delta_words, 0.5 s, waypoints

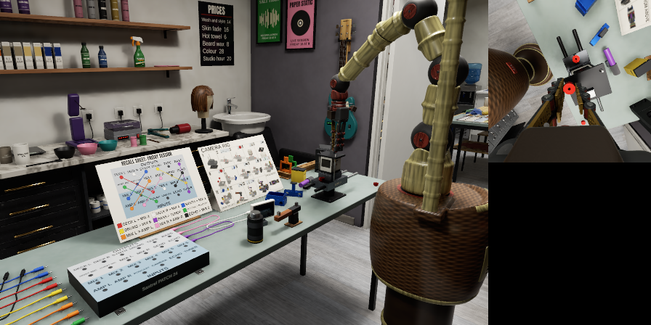R 409 367 1575, 0 100 0, -41 0 91, 23. Base. Camera 629, 0 27 96, 100 1 0

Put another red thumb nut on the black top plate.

R down 10 ccw 1 close 11 B500499500
